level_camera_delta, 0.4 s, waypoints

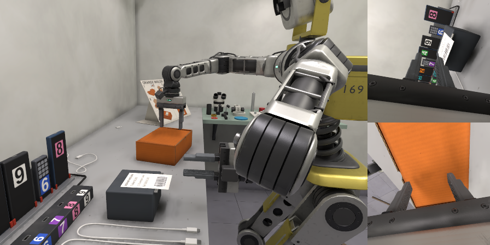R -47 236 951, 0 100 0, -96 0 30, 72. L 17 232 535, -100 0 7, 0 100 0, 29. Base. Camera 354, 1 23 97, 100 -2 0

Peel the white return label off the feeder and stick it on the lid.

R500500500 L458545502500499500500
